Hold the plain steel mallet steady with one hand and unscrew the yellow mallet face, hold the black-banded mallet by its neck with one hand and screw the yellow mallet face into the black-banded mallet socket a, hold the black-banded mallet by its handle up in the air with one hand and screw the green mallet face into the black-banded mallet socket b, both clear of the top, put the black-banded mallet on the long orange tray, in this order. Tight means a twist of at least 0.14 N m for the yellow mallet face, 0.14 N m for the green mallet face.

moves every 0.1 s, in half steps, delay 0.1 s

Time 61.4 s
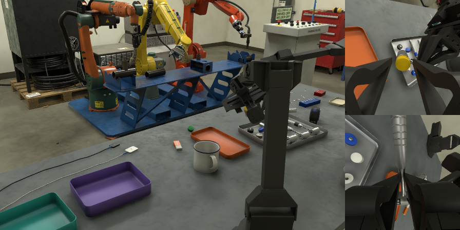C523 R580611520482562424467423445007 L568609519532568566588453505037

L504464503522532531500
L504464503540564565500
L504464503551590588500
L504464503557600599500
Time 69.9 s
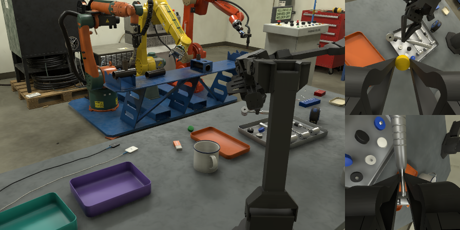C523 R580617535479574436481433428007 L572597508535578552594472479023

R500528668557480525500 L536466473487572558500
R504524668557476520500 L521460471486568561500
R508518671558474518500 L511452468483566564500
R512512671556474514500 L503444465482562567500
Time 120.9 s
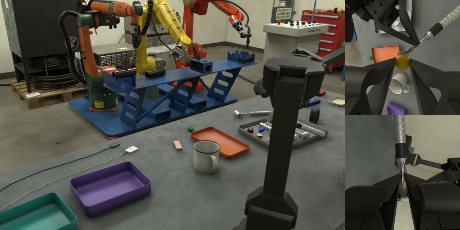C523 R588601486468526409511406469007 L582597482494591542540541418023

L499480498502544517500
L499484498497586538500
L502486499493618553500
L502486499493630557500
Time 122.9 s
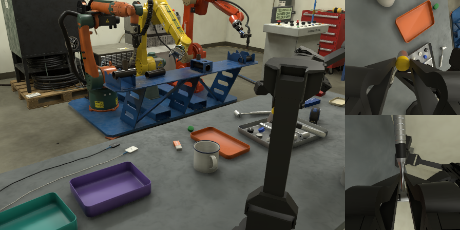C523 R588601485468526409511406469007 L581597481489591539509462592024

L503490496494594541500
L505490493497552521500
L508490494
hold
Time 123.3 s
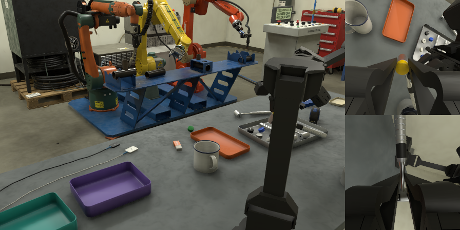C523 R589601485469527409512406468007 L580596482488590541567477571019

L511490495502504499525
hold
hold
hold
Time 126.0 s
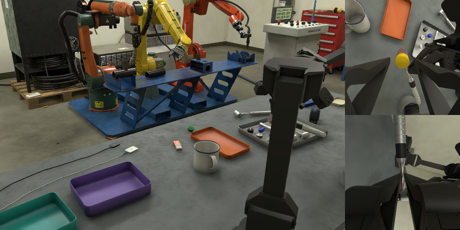C523 R588601485469527409511406469007 L582597480490590542569475568043

hold
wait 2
L497498504
L496498506502500499500
L496498506
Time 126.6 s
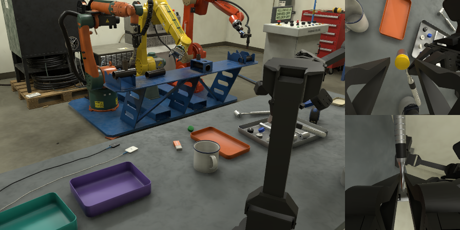C523 R588601485469527409511406469007 L582598481491590543568474568043

hold
hold
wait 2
L497480504505500497500
L496468504507500496460
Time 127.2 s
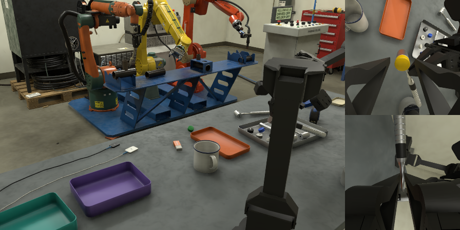C523 R588601485469527409511406469007 L582598481491590542568475568043

L496466504507500496460
L496464504509500496460
L498464505509500496467
hold
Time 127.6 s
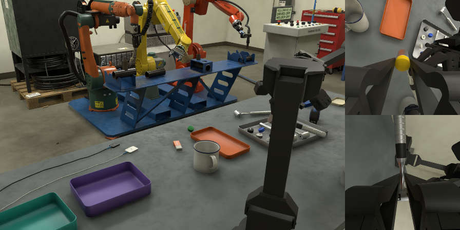C523 R588601485469527409511406469007 L582598481491590542568475569025

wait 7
L498466505508514503500
L498466505507528510500
L498466505508538516500
L497468504506540517500
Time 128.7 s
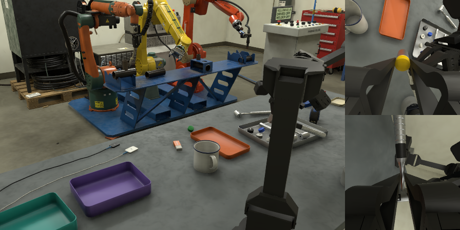C523 R588601485469526409511406469007 L582598481492590542573477564024

L495468503506530513500
hold
hold
hold
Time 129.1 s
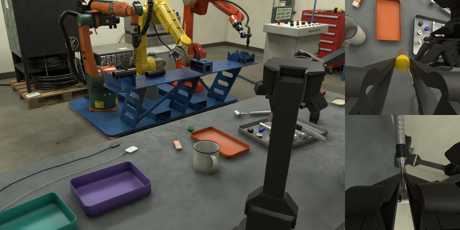C523 R588601485469526409511406469007 L582598482492590544585483550024

L493472499505516506500
L495472498505528513500
L493472499506526513500
L492472497
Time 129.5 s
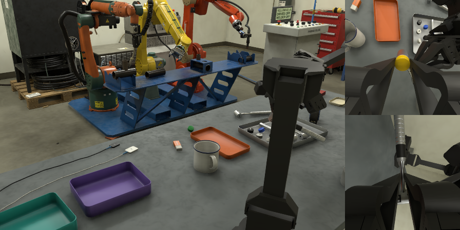C523 R588601485469526409511406469007 L583597482493590544589486544024

L492474497506506504500
hold
hold
R496474509 L492466497505494497500
R496482511497502508540 L491460500506488495500
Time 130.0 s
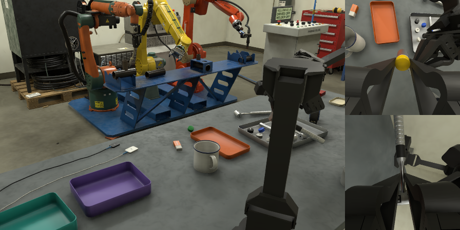C523 R588601485469526409511406469007 L583597482493589544592488538023

R496484511499502507540 L491460500505486493500
R496484511498502505540
R497482508498502505533
R498482505 L499462507
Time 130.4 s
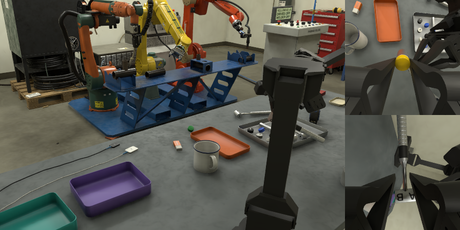C523 R588601485468526409513406469029 L582597481492590542590488543023

hold
hold
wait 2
R501478502
R507476496
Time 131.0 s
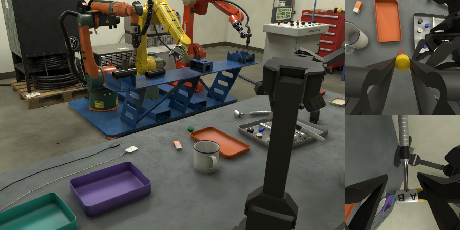C523 R588601485468525409513406469053 L582597481492590542589488543023

R518478491
R531478482
R546478472
R557478462
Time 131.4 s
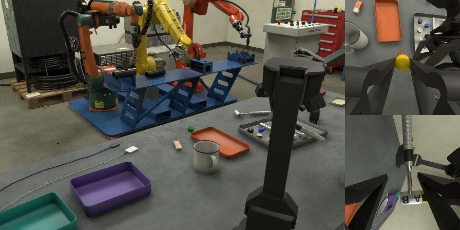C523 R590603485467526409511406469053 L582597481492590542589488544023

R559480461
R554478464
R544476471
R530472480
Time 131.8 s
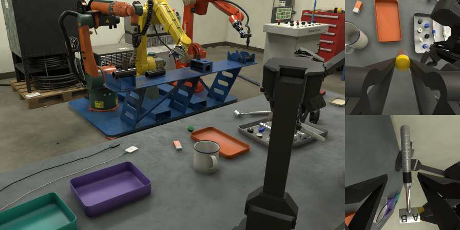C523 R598606480468526409512406469053 L582596481492590542589488544023

R521470487
hold
hold
R504466496
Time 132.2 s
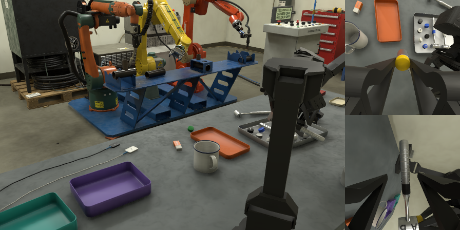C523 R601606478467526409512406469053 L582596481492590542589488544023

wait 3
R501462493497498508500
R499458489499498507500
R496456484503496505500
R494454479506496504500
R495460478506496504500
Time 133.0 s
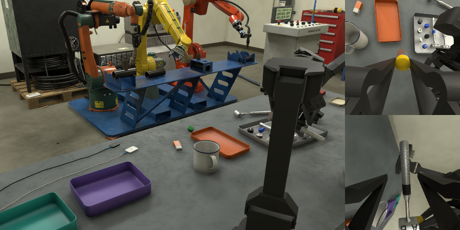C523 R602606478468528409511406468053 L582596481492590542589488544023

R496468479505498502500
R497472486
hold
R496470493
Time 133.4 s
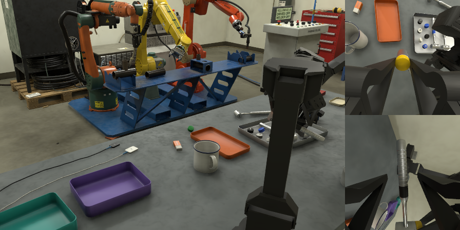C523 R601606476470532410508407464053 L582596481492590542589488544023

R496470493498498505460
R496468493498498505460
R496470493496498506460
R496470493496500506460
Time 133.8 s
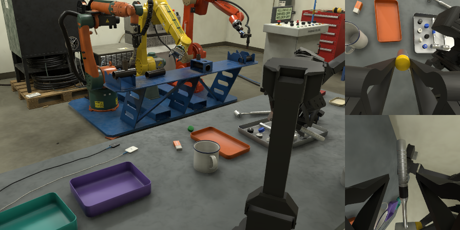C523 R601606476470533410508407463042 L582596481492590542589488544023

R496470493496500506466
hold
hold
hold
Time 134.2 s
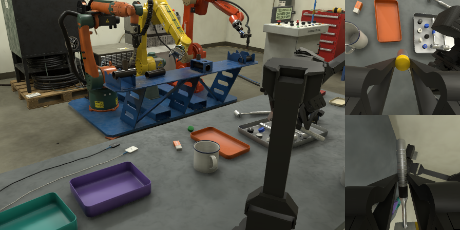C523 R601606476470533410508407463016 L582596481492590542589488544023

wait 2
R497462495 L499472507
R496454493 L498478505512498496518
R496452493
hold
R495450494
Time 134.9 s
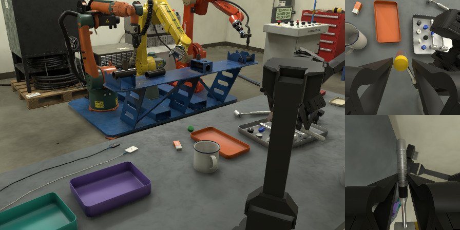C523 R601606476471534411506407463015 L582596482492589544589486544038

L499480498505500497500
L502474495
L504466491
L506448486506496495500
L505432488507488492500
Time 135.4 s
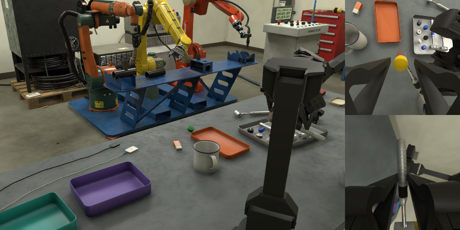C523 R601606476471534411506408463015 L582596481492590544589486544041

L498430510509468482500
L487446540511446472500
L472474577511420459500
L455504610512400449500
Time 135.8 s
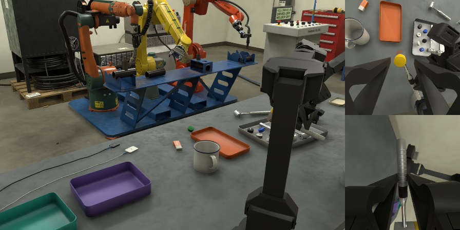C523 R601606476471534411506408463015 L582590481492590544581480556041

R487452502491504504500 L440522629514386444500
R478452513487510497500 L430530636518382442500
R465448529480520483500 L418538635517380440500
R450446548474532471500 L407544632519380439500
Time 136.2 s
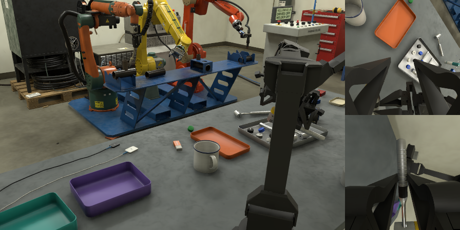C523 R601606476471534411505407463015 L575594496491590542536463586041

R437444565469540460500 L398550627520380441500
R430442575463546454500 L389552623521380440500
R431442582460546451500 L385554614522382442500
R433442585457548450500 L379556606522384442500
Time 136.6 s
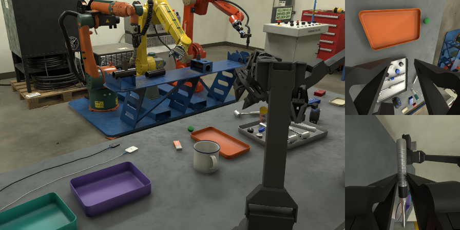C523 R594603483462530412474406479015 L559606517492590543453459578041

R435442589455546451500 L371560596522386442500
R436440591453546452500 L368562589523390444500
R439438593452544453500 L368564580525396447500
R444438593450544454500 L374564575525404452500
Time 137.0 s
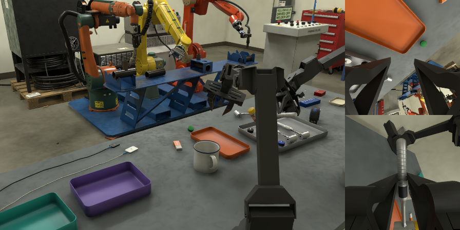C523 R586600496449526418442419510015 L541619532492589545406478527041

R447440594448542455500 L393562567521424462500
R450440597446542455500 L415554558518444473500
R452438600444542456500 L446538548514468484500
R456440603444542459500 L471520539512484492500
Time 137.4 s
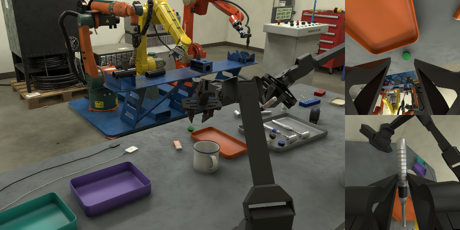C523 R578598510438522424427448544015 L523634541490588547402500480041

R457438607440540461500 L486498530
R460436607439540463500
R463438608436538465500
R466442611436538465500
